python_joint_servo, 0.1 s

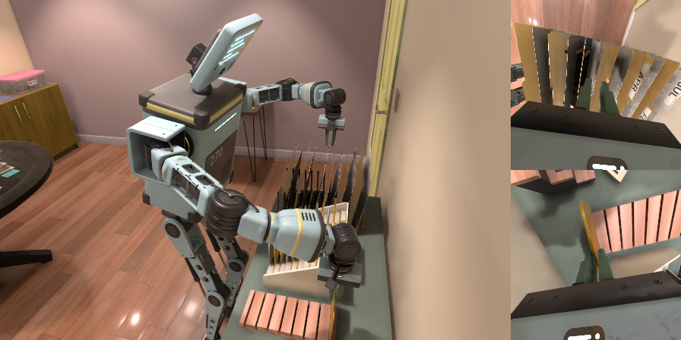R joints 94 33 -101 55 -86 76 -74, 589 -322 892, -4 0 -100, -99 -10 4, 10. L joints 94 65 -76 105 89 -98 -46, 437 373 1044, -4 0 -100, 100 9 -4, 17. Torso joints 495. Base. Camera 647 -995 1686, -34 80 -49, 93 36 -5
right.servo_j([1.644, 0.572, -1.755, 0.960, -1.505, 1.320, -1.285])
right.gripper.move(0.010)
left.servo_j([1.639, 1.139, -1.329, 1.827, 1.559, -1.710, -0.803])
left.gripper.move(0.017)
torso.move(0.495)
base.move(0.000, 0.000, 0.000)

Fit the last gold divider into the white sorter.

right.servo_j([1.643, 0.571, -1.755, 0.959, -1.505, 1.320, -1.285])
right.gripper.move(0.000)
left.servo_j([1.638, 1.139, -1.330, 1.827, 1.559, -1.710, -0.804])
